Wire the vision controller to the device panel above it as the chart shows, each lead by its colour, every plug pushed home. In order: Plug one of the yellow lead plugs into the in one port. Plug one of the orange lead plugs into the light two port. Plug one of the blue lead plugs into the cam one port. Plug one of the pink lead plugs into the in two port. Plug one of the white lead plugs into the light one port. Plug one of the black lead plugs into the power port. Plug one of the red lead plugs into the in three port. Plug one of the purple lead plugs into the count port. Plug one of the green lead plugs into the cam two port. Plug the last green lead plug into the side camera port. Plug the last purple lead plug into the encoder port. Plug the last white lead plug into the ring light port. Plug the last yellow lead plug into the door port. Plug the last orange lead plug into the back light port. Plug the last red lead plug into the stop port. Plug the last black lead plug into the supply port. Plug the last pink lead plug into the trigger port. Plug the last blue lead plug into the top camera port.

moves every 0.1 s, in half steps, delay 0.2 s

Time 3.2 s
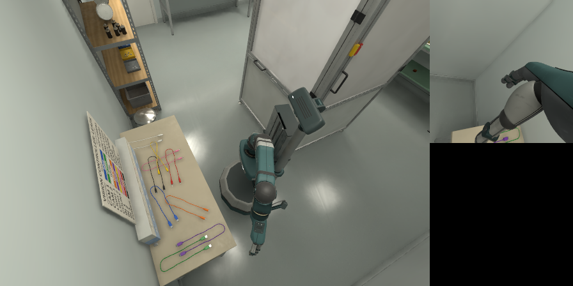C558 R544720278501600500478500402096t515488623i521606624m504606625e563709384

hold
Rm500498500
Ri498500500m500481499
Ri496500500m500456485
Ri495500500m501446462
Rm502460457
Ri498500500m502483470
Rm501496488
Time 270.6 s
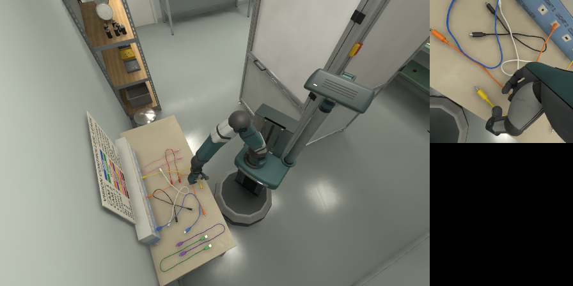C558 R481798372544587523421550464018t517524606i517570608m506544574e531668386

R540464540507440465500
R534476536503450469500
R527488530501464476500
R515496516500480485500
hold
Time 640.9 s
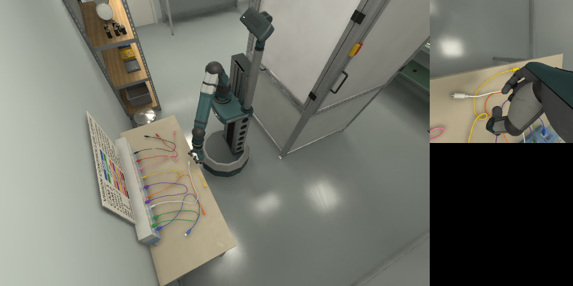C558 R479788401437578496567552447017t517524606i517569608m506544574e514676483

B458498560
B464499552
B471499541
R498500501 B480500530
R496502500 B489500517
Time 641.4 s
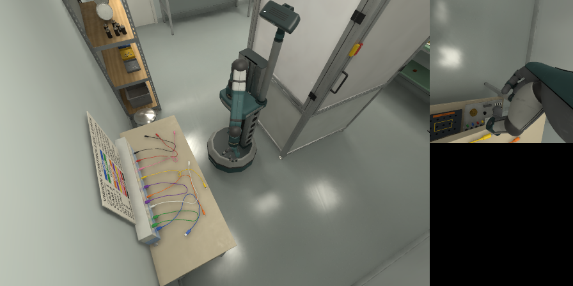C558 R530788404439577482577552463017t517524606i517569608m506544574e544676490

B498500510
R497502499 B507500514
B517501528
R502500499 B527501544
B535502556
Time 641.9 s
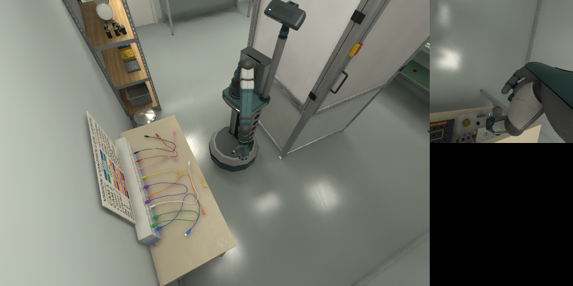C558 R540788405441577478579552468017t517524606i517569608m506544574e547676489

B542503565
B547503572
B549504574
B549504575
R503500501 B548504571
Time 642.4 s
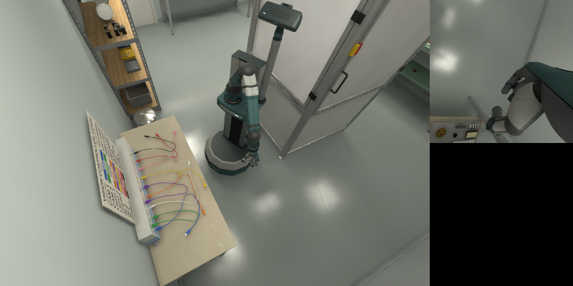C558 R558788389447577466584552486017t517524606i517569608m506544574e547676472

B544503564
B537503555
B530502544
R501498502 B521501529
B511501514
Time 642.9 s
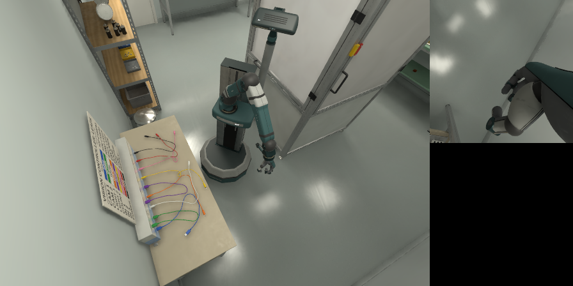C558 R583789376457578454585552507017t517524606i517569608m506544574e550676455

R496498501
hold
hold
hold
R476500505503500503500 B500500500
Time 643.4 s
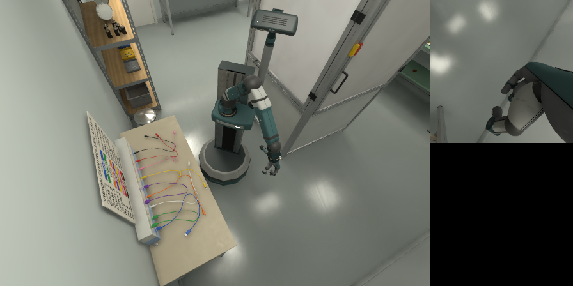C558 R586788374459577452585552510017t517524606i517569608m506544574e551676453

R451500511509502507500
R421502517515504511500
R399504521521504515500
R384506523526506516500
R378508523529506514500
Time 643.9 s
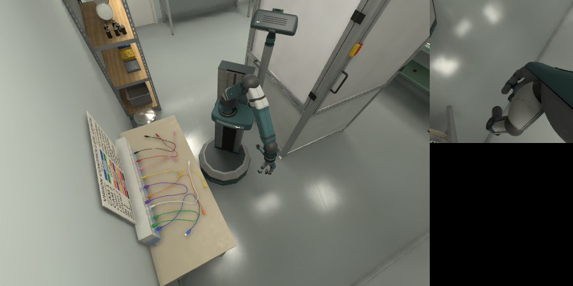C558 R573789377453578459582556513017t517524606i517569608m506544574e546674453

R374512524534506515500
R375516522539506510500
R375520522542506509500
R376524524545506504500
R378524523545506499500
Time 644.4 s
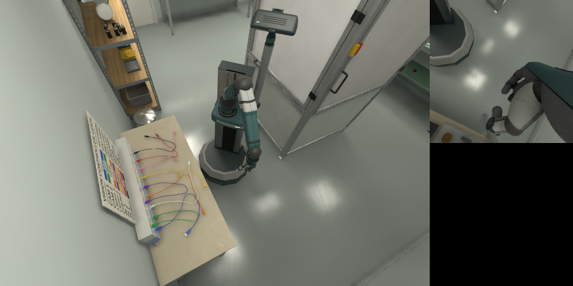C558 R541792384442580485575560527017t517524606i517569608m506544574e535677446

R382524523543508496500
R384524523544510491500
R382524523542512487500
R382528521541514484500
R383530521538516481500
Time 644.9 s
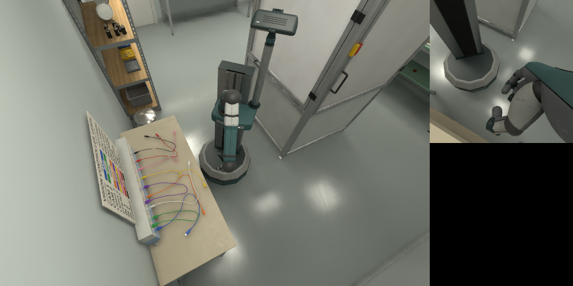C558 R507798392445581522580542543017t517524606i517569608m506544574e518690432

R384536523531518481500
R384540523527520481500
R390540520522518480500
R398538519518518480500
R418532516515514483500
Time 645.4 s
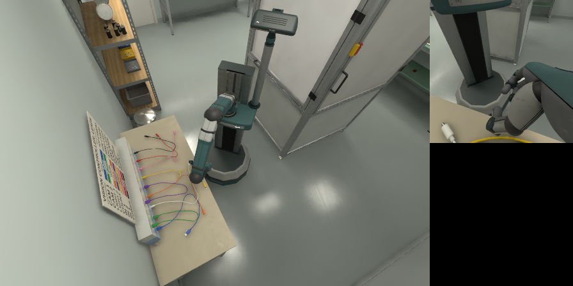C558 R475807400466578553591514538017t517524606i517569608m506544574e493714424

R442524510511510489500
R474514504
R496504500502502499500
hold
hold
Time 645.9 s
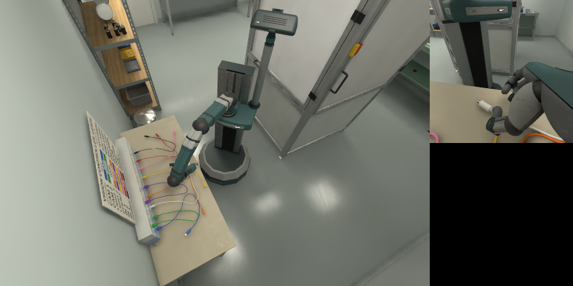C558 R458813403481575563596500529017t517524606i517569608m506544574e482730424

R502502499
hold
hold
R502500499
hold
hold
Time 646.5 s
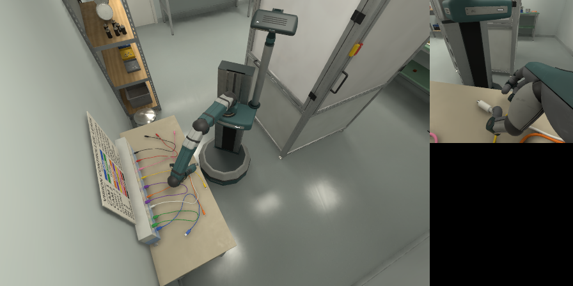C558 R459813403481575563596500530017t517524606i517569608m506544574e483730424

hold
R494508513499500498500t500502499i500498499
R490516528500502494500t501507498i501493497m500500498
R487522533501504493500t500502499i500498499m499500500
R489526532501504493500t501507498i501494498m500500498
R493526520t500499501i500499501m500500501
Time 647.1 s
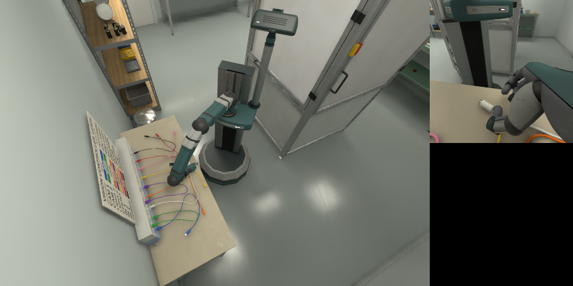C558 R458815407483576563596497529011t517528605i518565606m506544573e480730426

R497524508t500504499i501494499m500500498
R500522500t500497502i500503502m500500501
R502518499t500498501
R500510500m500500502
hold
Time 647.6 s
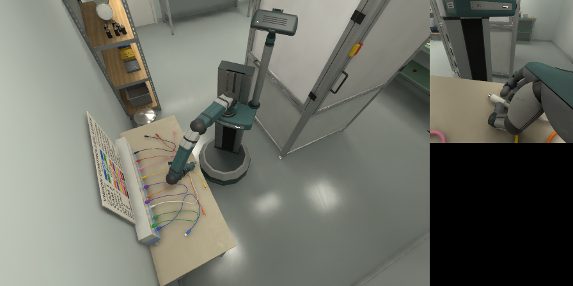C558 R457822410486576564596495527009t518530606i518563607m506543573e478734426

Rt499498501i499500500
hold
Rt499503501i500495500
hold
Ri501495500
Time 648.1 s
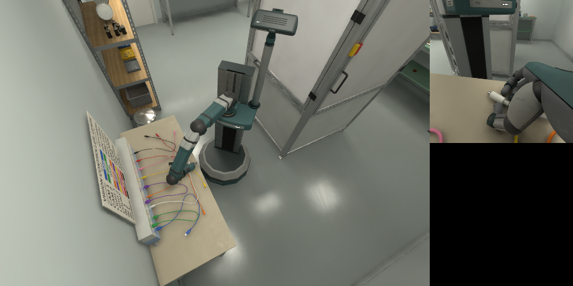C558 R457822410486576564596495527010t518529605i517566608m506543574e478734426

R501502502t499503501i501495500
Ri501495500
Rt499502500i500495500
Rt499499499i500499498
Rt499502498i500497497m500500497
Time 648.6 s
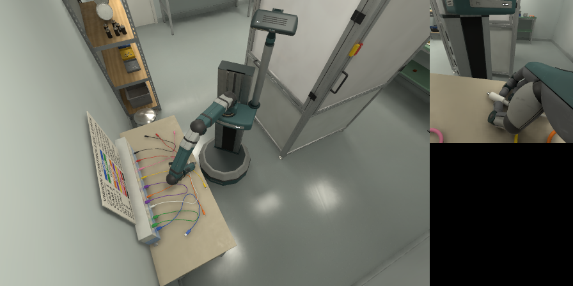C558 R457822410486576564596495527003t519533606i519558608m506543574e478734426

Rt499503498i501497497
Rt499504499i501495498m500500497
Rm500500497
Rt499503499m500500497
Ri501495498m500500497
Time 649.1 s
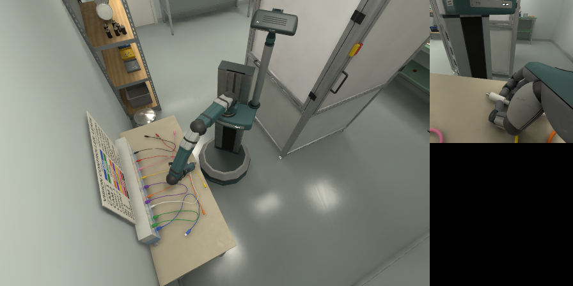C558 R457822410486576564596495527002t519534605i519558607m506544571e478734426

Rt500504499m500500497
hold
Ri501494498m500500497
R500496500t500507497i501491496m500500497
R500486500t500509496i502490494
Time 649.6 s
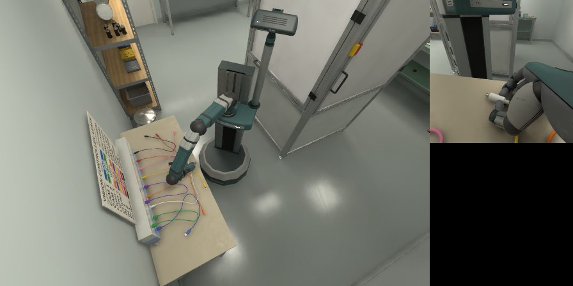C558 R457822410486576564596495527001t519534605i519558608m506544567e478734426

R500476500t500508497i501491495m500501498
R500468500501502502500t501505498i501494497
R499464498502504506500t501504499i500495498m500501499
R498462494502506510500
R497462493504510516500
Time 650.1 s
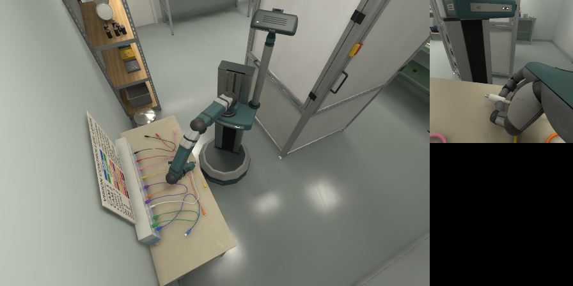C558 R457817410486575564596496526001t518534606i518557608m506545563e479729427

R494464491504514520500
R494468490504516522500
R494472490505518524500
R493472488504520526500
R493474488505522528500
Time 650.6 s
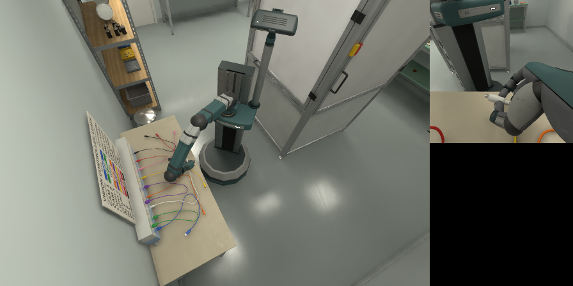C558 R455807408481570568598512515002t518534606i518557609m506545563e480722428

R493472488504524526500
R493472488504524526500
R491474488501524525500
R491474488501524525500
R491472488501524525500
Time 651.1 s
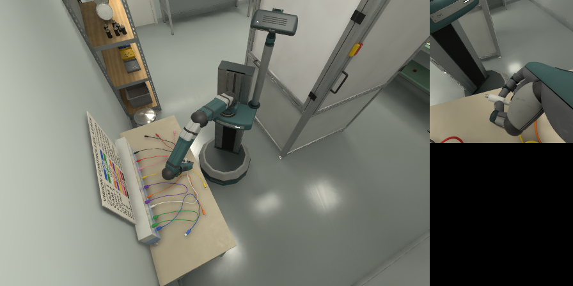C558 R453800405479562575593536496002t518534606i518557609m506545563e481717429

R493472488503526525500
R493474488503526523500
R490472487501526523500
R491472488501528523500
R492472490501528523500
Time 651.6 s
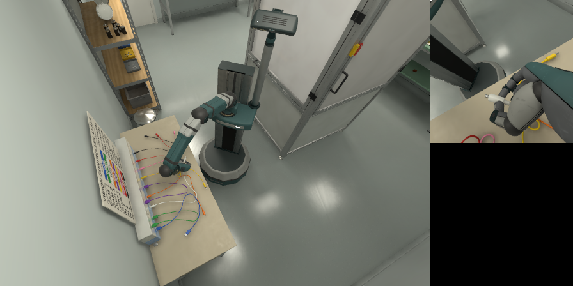C558 R451792402484557581579556476002t518534606i518557609m506545563e482712431

R491472488500528522500
R491474488502528521500
R491476488502530521500
R491478488499530520500
R491480488499530520500
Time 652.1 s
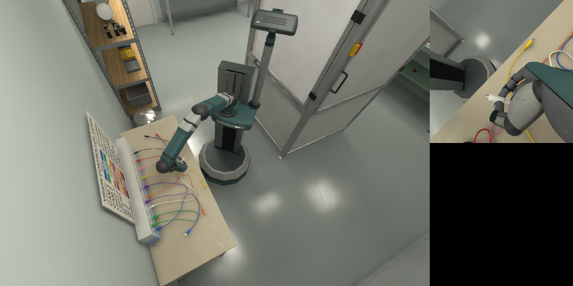C558 R450785399495554584557571458002t518534606i518557609m506545563e482707434

R492484490499530520500
R492488490499532520500
R492492490500532517500
R494494490500532517500
R494494490498532518500
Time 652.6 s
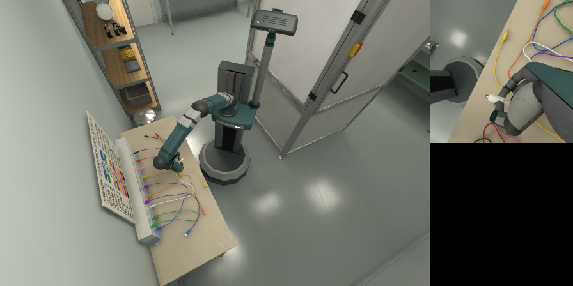C558 R448780396510554583529579445002t518534606i518557609m506545563e482704436

R494494491498532516500
R493494492498532516500
R492494490498532516500
R493492492498534516500
R495494493497534514500
